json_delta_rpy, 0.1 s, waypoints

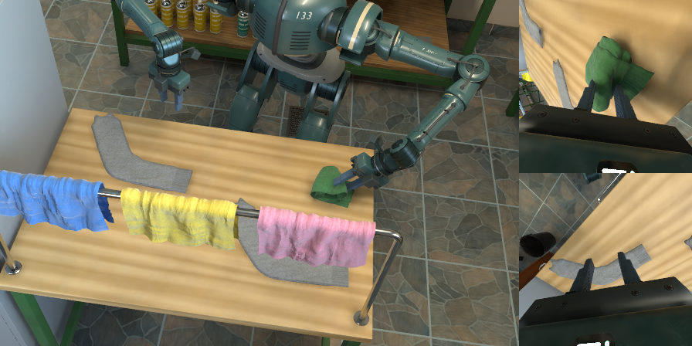R 447 -178 974, 0 0 -100, 17 99 0, 44. L 380 340 853, 27 -60 -76, -32 68 -66, 32. Base. Camera 1440 508 2210, -57 -23 -79, -45 89 7

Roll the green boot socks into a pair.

{"right": {"position": {"x": -0.1, "y": 0.0, "z": 0.1}, "rotation": {"roll": -0.2, "pitch": 0.0, "yaw": -0.1}}, "left": {"position": {"x": -7.5, "y": 17.0, "z": 6.1}, "rotation": {"roll": 4.8, "pitch": 2.3, "yaw": 0.1}, "grip": 0.30}, "base": {"forward": 0.2, "left": -0.1, "turn_left": 0.0}}
